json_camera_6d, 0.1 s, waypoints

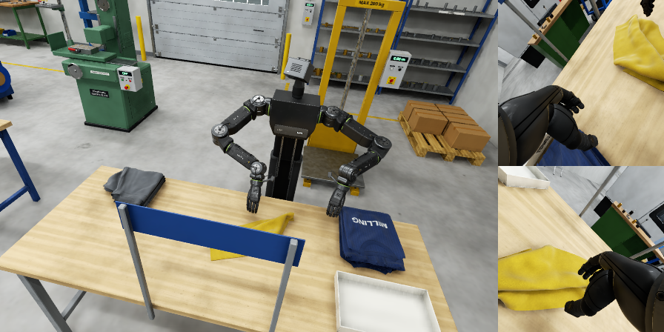R 35 210 1440, -6 78 63, -16 61 -78, 50, tips 12 8 104, 17 71 105, 4 70 105, -11 71 102, -23 73 92. L 401 212 1371, 0 73 68, 52 -59 63, 50, tips 13 -8 105, 18 -71 106, 3 -70 105, -10 -71 102, -23 -73 92. Base. Camera 1155, 7 -81 -58
{"right": {"position": [0.035, 0.210, 1.440], "rotation": [0.985, 0.147, -0.090, -0.162, 0.610, -0.775], "gripper": 0.050, "thumb": [0.012, 0.008, 0.104], "index": [0.017, 0.071, 0.105], "middle": [0.004, 0.070, 0.105], "ring": [-0.011, 0.071, 0.102], "little": [-0.023, 0.073, 0.092]}, "left": {"position": [0.401, 0.212, 1.371], "rotation": [-0.857, -0.351, 0.377, 0.515, -0.586, 0.625], "gripper": 0.050, "thumb": [0.013, -0.008, 0.105], "index": [0.018, -0.071, 0.106], "middle": [0.003, -0.070, 0.105], "ring": [-0.010, -0.071, 0.102], "little": [-0.023, -0.073, 0.092]}, "base": [0.000, 0.000, 0.000]}

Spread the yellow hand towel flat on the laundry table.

{"right": {"position": [-0.028, 0.206, 1.420], "rotation": [0.980, 0.166, -0.110, -0.190, 0.616, -0.764], "gripper": 0.050, "thumb": [0.012, 0.008, 0.104], "index": [0.017, 0.071, 0.105], "middle": [0.004, 0.070, 0.105], "ring": [-0.011, 0.072, 0.102], "little": [-0.023, 0.073, 0.092]}, "left": {"position": [0.373, 0.227, 1.372], "rotation": [-0.886, -0.321, 0.335, 0.464, -0.605, 0.647], "gripper": 0.050, "thumb": [0.013, -0.008, 0.105], "index": [0.018, -0.071, 0.106], "middle": [0.003, -0.070, 0.105], "ring": [-0.010, -0.071, 0.102], "little": [-0.023, -0.072, 0.092]}, "base": [0.000, 0.000, 0.000]}
